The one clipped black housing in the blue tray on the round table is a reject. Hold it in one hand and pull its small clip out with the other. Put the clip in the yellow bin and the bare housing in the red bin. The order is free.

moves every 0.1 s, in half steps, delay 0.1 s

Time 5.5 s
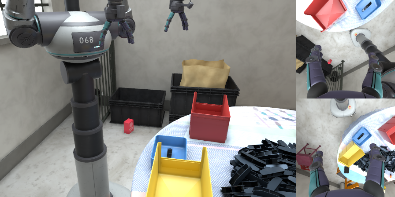C523 R477524418500600500582500558083t500450596i508549597m492549597e423470417 L527520473500600500418500442083t500550596i508451597m492451597e473463472

hold
R500502500 L500502500
R500510500e500512500 L500510500e500512500
R500522500e500524500 L500522500e500524500
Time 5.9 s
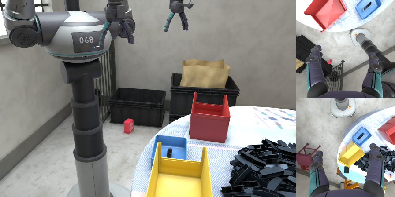C523 R477525418500600500582500558083t500450596i508549597m492549597e423470417 L527521473500600500418500442083t500550596i508451597m492451597e473463472

R500534500e500536500 L500534500e499536502
R500542500e500540500 L500542500e500542500
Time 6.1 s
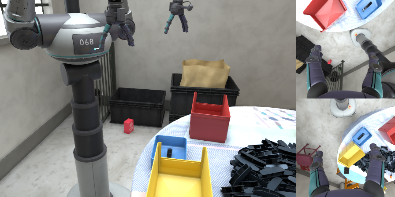C523 R477527418500600500582500558083t500450596i508549597m492549597e423472417 L527523473500600500418500442083t500550596i508451597m492451597e474466472

R499550502e501544498 L499550502e501544498
R499550502e501542498 L499550502e501542498
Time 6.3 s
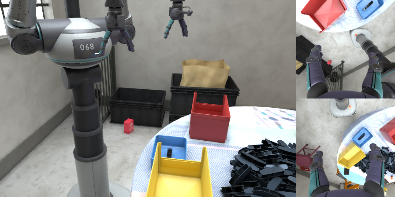C523 R477533418500600500582500558083t500450596i508549597m492549597e423479417 L527529473500600500418500442083t500550596i508451597m492451597e474473472

R500544500e500540500 L500544500e500540500
R500540500e500540500 L500540500e500540500
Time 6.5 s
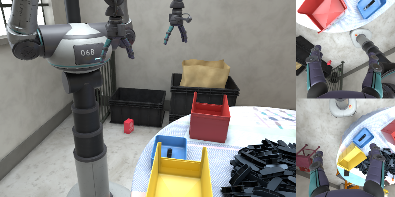C523 R477537418500600500582500558083t500450596i508549597m492549597e423482417 L527533473500600500418500442083t500550596i508451597m492451597e474475472

R500540500e500540500 L500540500e500540500
R500538500e500540500 L500538500e500540500
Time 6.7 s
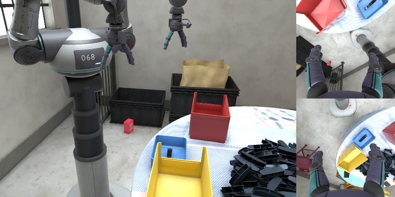C523 R477542418500600500582500558083t500450596i508549597m492549597e423486417 L527538473500600500418500442083t500550596i508451597m492451597e474479472

R500540500e500540500 L500540500e500540500
R500538500e500540500 L500538500e499540502
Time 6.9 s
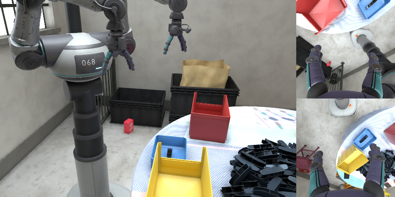C523 R477546418500600500582500558083t500450596i508549597m492549597e423490417 L527542473500600500418500442083t500550596i508451597m492451597e474484472

R500540500e500540500 L500538500e499540502
R500540500e500540500 L499540502e500540500
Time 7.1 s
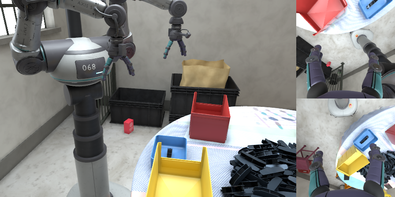C523 R477552418500600500582500558083t500450596i508549597m492549597e423497417 L527548473500600500418500442083t500550596i508451597m492451597e474490472

R498538499e500540500 L499538502e498540499
R497540500e500540500 L500540500e498540499
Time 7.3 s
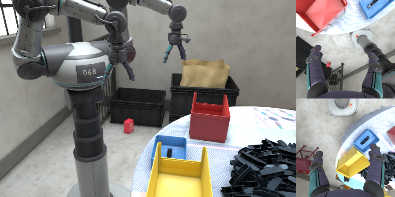C523 R477555418500600500582500558083t500450596i508549597m492549597e423499417 L527551473500600500418500442083t500550596i508451597m492451597e474492472

R499538502e500540500 L500540500e500540500
R500538500e500540500 L500538500e500540500
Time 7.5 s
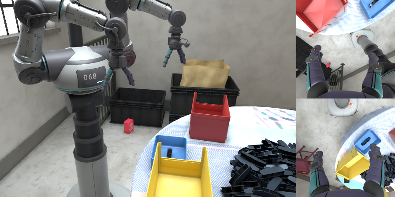C523 R477560418500600500582500558083t500450596i508549597m492549597e423503417 L527555473500600500418500442083t500550596i508451597m492451597e474497472

R500538500e500540500 L500538500e500540500
R500540500e500540500 L498538499e500540500
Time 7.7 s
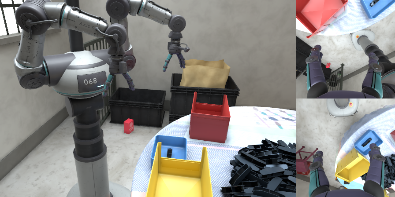C523 R477564418500600500582500558083t500450596i508549597m492549597e423508417 L527560473500600500418500442083t500550596i508451597m492451597e474501472

R500536500e500540500 L500536500e499540502
R500528500e499540502 L500530500e496540502
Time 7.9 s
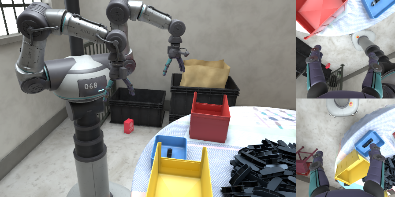C523 R477568418500600500582500558083t500450596i508549597m492549597e423512417 L527564473500600500418500442083t500550596i508451597m492451597e474505472

R500518500e497528503 L500518500e496530502
Re499512502
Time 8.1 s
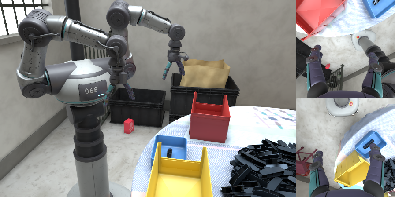C523 R477571418500600500582500558083t500450596i508549597m492549597e423516417 L527567473500600500418500442083t500550596i508451597m492451597e474510472

hold
hold
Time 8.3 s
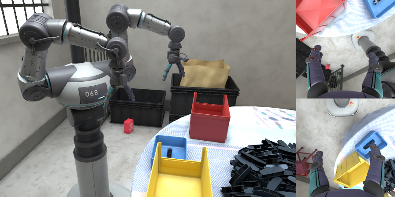C523 R477572418500600500582500558083t500450596i508549597m492549597e423518417 L527568473500600500418500442083t500550596i508451597m492451597e473512472

hold
L498502499
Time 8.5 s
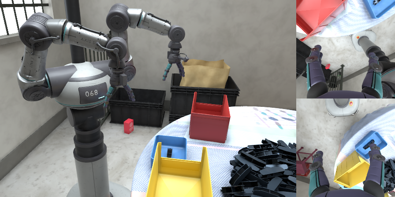C523 R477572418500600500582500558083t500450596i508549597m492549597e423518417 L527568473500600500418500442083t500550596i508451597m492451597e473511472

R499500502500496497500t500504500i500496500m500496500 L497510487502504501500t500496500i500504500m500504500
R497500500497488495500t500507500i500493500m500493500 L496518473503512500500t500493500i500507500m500507500
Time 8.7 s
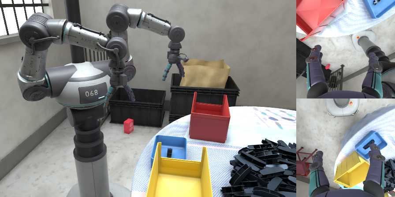C523 R477572418500600500581500558083t500450596i508549597m492549597e423518417 L527568473500600500418500443083t500550596i508451597m492451597e473511472

R497502500495480491500t500510500i500490500m500490500 L494530449504520501500t500490500i500510500m500510500
R496502502496474486500t500511500i500490500m500490500 L492544430507526501500t500489500i500511500m500511500
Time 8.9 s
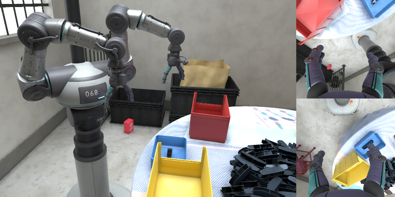C523 R477572417503600498578499563077t500455596i508544597m492544597e422517417 L527571469500600501415501447078t500545596i508456597m492456597e473512471

R496502499494468485500t500509500i500489500m500489500 L490552417509532502500t500491500i500511500m500511500e510518462
R496502499494466485500t500507500i500489500m500489500 L488554413509534502500t500493500i500511500m500511500e521514473
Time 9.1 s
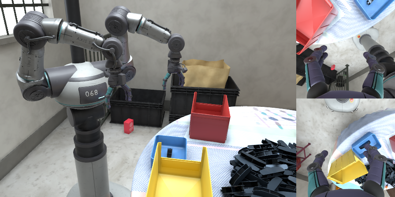C523 R477573418509600497571496571065t500462596i508538597m492538597e420517416 L526576461500600505410502457065t500538596i508462597m492462597e474514466

R494502501494466485500t500505500i500489500m500489500 L489554412509534502500t500494500i500511500m500511500e533512481
R494502501493466484500t500505500i500489500m500489500 L489554412509532502500t500495500i500510500m500510500e542516480
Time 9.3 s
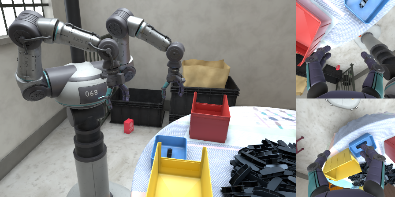C523 R476573418514599497561494579054t500466596i508531597m492531597e417516415 L525582451500600508405502469055t500535596i508469597m492469597e476515463

R494502501494468482500t500506500i500489500m500489500 L489554412507532503500t500494500i500505500m500505500e547524474
R494504501494468482500t500507500i500488500m500488500 L491554413507532503500t500493500i500504500m500504500e544534464
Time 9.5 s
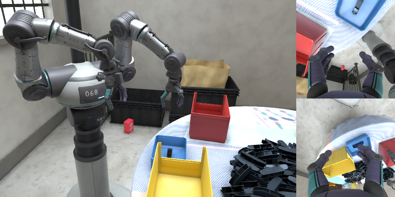C523 R476573418523597496547492588043t500469597i508524597m492524597e413516412 L523589439500599513401502484045t500531596i508475597m492475597e483519459

R496504499493466484500t500508500i500489500m500489500 L489554414509532502500t500501500e539542457
R496502499494466485500t500508499i500494499m500494499 L490556420507532501500t500494499i500509498m500509498e530552453
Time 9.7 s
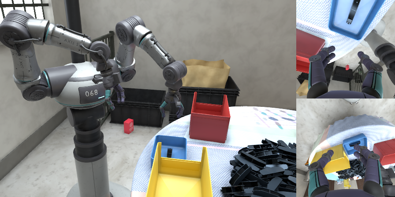C523 R475574418528596497538492592035t500472597i508519597m492519597e411516411 L522594432500599515400501493041t500528596i508476597m492476597e485521457

R494502501494468485500t500509499i500496499m500496499 L492560440506528502500t500499500i500501500m500501500
R494502501494470485500t500510500 L494562459506524502500t500496500
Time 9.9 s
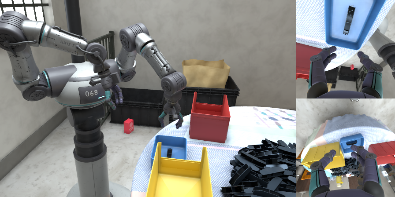C523 R475574417534594499526492596026t500477596i508514597m492514597e409517409 L521600424502598518400501505036t500527596i508480596m492480596e489526452

R497502500496478489500t500505500i500499500m500499500 L498550480504518501500t500498500e521534481
R497502500498486493500t500505500 L499534494503510500500i500498500m500498500e519518492
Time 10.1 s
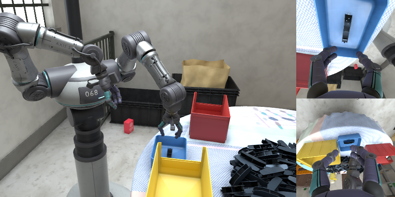C523 R475574417539592501514493599019t500483596i508513596m492513596e406518406 L521608420503598520401500514036t500525596i508478597m492478597e492533447

Rt500503499i500497500m500497500 L500518500500504500500
R500498500498498499500t500509497i500493498m500493498 Lt500499500
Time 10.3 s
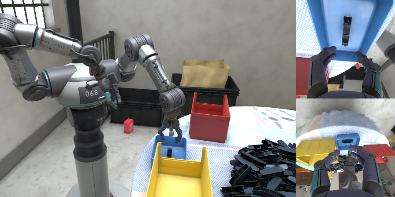C523 R475574418541591501511494599018t500484596i508513597m492513597e405519406 L521610420503598521401500515036t500524596i508477597m492477597e493534447

R500500500t500501500i500499500m500499500
Ri500502501m500502501
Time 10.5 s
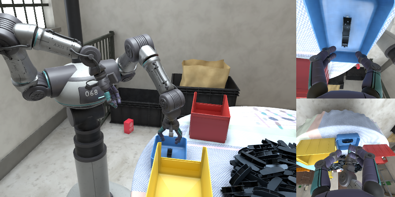C523 R475574417541591501510494599009t500489595i508509596m492509596e405518406 L521610420503598520401500516036t500524596i508477597m492477597e493534447

hold
Rt500499501
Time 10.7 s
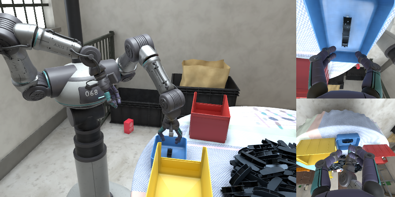C523 R475574417541591501510494599013t500487596i508511597m492511597e405518406 L521610420503598520401500516036t500524596i508477597m492477597e493534447

Ri500501500m500501500 L502506501t500496500i500504500m500504500
L502520501500502500500t500492498i500506499m500506499
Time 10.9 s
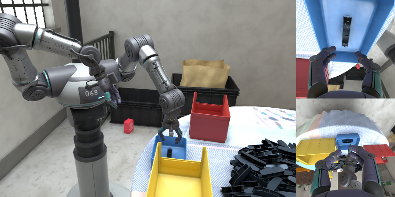C523 R475574417541591501510494599015t500487596i508513597m492513597e405518406 L521611420503598520401500516035t500523596i508477597m492477597e493535447

L502534501t500499500i500501500m500501500
L502546504t500497500i500503500m500503500
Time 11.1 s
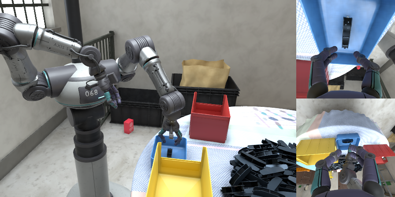C523 R475574417541591501511494599015t500487596i508513597m492513597e405518406 L521614420503598520401500517027t500519595i508481596m492481596e494537446

L502548504501502498500t500501500i500500501m500500501
L502542501
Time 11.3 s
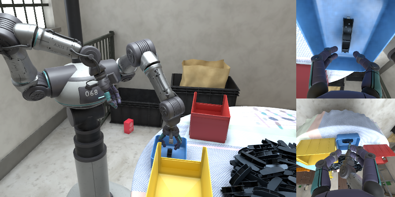C523 R475574418541591501511494599015t500487596i508513597m492513597e405518406 L521620421504598521401500517027t500519596i508481597m492481597e495540444

L500532500t500501500
L500522500
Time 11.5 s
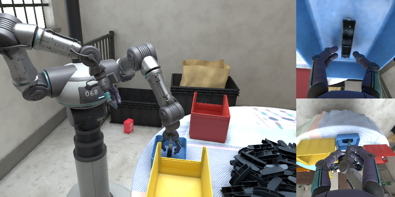C523 R475574417541591501511494599015t500487596i508513597m492513597e405518406 L521623421504598521402500517028t500519596i508481597m492481597e495541443

L498512499
hold
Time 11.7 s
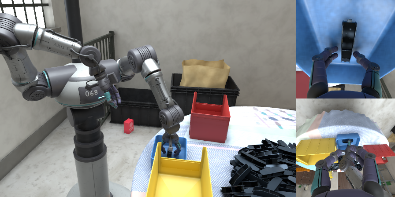C523 R475574417541591501511494599015t500487596i508513597m492513597e405518406 L521625421504598521402500517028t500520596i508481597m492481597e496543443

hold
Lt500499500i500503499m500503499
Lt500495500i500506499m500506499
hold
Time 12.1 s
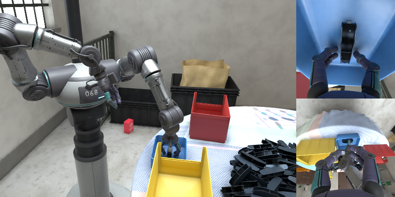C523 R475574417541591501511494599015t500487596i508513597m492513597e405518406 L521625420504598521402500518027t500520596i508482597m492482597e496543442

Lt500495500i500505500m500505500
Lt500496500i500504500m500504500
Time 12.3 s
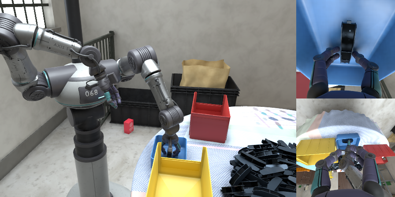C523 R475574417541591501511494599015t500487596i508513597m492513597e405518406 L521625420504598521402500518021t500517596i508485597m492485597e496543442

Lt500496500i500504500m500504500
Lt500501500i500505500m500505500
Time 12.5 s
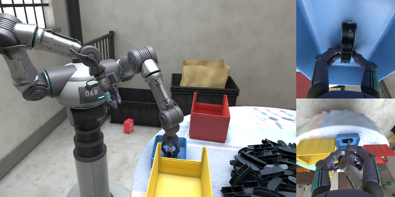C523 R475574417541591501511494599015t500487596i508513597m492513597e405518406 L521625420504598521402500518016t500514596i508487597m492487597e496543442

Lt500493497i500505498m500505498
Lt500480490i500514494m500514494
Lt500470480i500521488m500521488
